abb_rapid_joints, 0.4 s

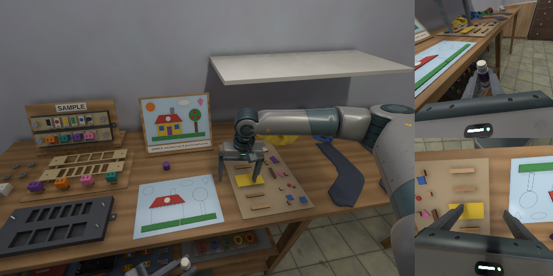R joints 84 46 -95 113 -97 83 -98, 548 -223 845, 0 1 -100, 23 97 1, 119. L joints 54 43 -126 141 -41 -51 -97, 320 1 775, 42 -80 -42, -88 -47 0, 27. Torso joints 670. Base. Head -12 39. Camera 139 -18 1406, 76 -16 -63, -21 -98 0
T_ROB_R: MoveAbsJ [84.4,45.6,-95.3,113.4,-97.3,82.7,-98.5], vmax, fine, tool0;
T_ROB_R: g_MoveTo 119.5;
T_ROB_L: MoveAbsJ [54.1,42.9,-126.4,140.5,-41.3,-51.1,-97.1], vmax, fine, tool0;
T_ROB_L: g_MoveTo 26.6;
Set_torso [669.9];
Set_base [0.0,0.0,0.0];
Set_head [-11.9,39.0];

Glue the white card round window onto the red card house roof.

T_ROB_R: MoveAbsJ [84.4,51.7,-95.6,112.1,-97.0,81.9,-116.8], vmax, fine, tool0;
T_ROB_L: MoveAbsJ [54.1,42.9,-126.4,140.5,-41.3,-51.0,-97.1], vmax, fine, tool0;
T_ROB_L: g_MoveTo 0.3;
